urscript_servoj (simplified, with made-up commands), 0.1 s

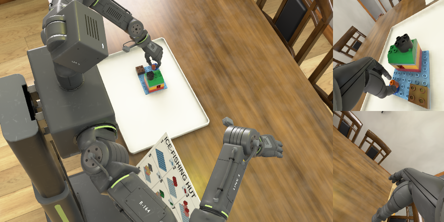R joints 123 74 -112 121 75 -69 50, 490 -296 1196, 0 0 -100, 100 0 0, 81, tips 13 -10 103, 18 89 104, 3 90 105, -11 90 102, -24 88 86. L joints 39 69 -86 88 115 -16 -60, 411 339 805, -1 -1 -100, -70 71 0, 8, tips 12 -25 104, 13 -55 105, 6 -38 53, -8 -34 48, -19 -33 44. Torso joints 837. Base. Camera 21 -676 2377, 20 44 -88, 93 -36 3
right: servoj([2.1425, 1.2924, -1.9519, 2.1181, 1.3056, -1.1997, 0.8802])
right: rq_move(0)
right: set_thumb([0.013, -0.010, 0.103])
right: set_index([0.018, 0.089, 0.104])
right: set_middle([0.003, 0.090, 0.105])
right: set_ring([-0.011, 0.090, 0.102])
right: set_little([-0.024, 0.088, 0.086])
left: servoj([0.6798, 1.2029, -1.5046, 1.5390, 2.0128, -0.2712, -1.0387])
left: rq_move(229)
left: set_thumb([0.012, -0.025, 0.104])
left: set_index([0.013, -0.055, 0.105])
left: set_middle([0.006, -0.038, 0.053])
left: set_ring([-0.008, -0.034, 0.048])
left: set_little([-0.019, -0.033, 0.044])
set_torso([0.837])
set_base([0.000, 0.000, 0.0000])

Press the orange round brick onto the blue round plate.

left: servoj([0.8335, 1.3073, -1.6074, 1.6837, 1.8824, -0.2950, -0.8487])
left: rq_move(175)
left: set_thumb([0.013, -0.011, 0.104])
left: set_index([0.013, -0.068, 0.105])
left: set_middle([0.006, -0.036, 0.058])
left: set_ring([-0.008, -0.034, 0.051])
left: set_little([-0.018, -0.033, 0.046])
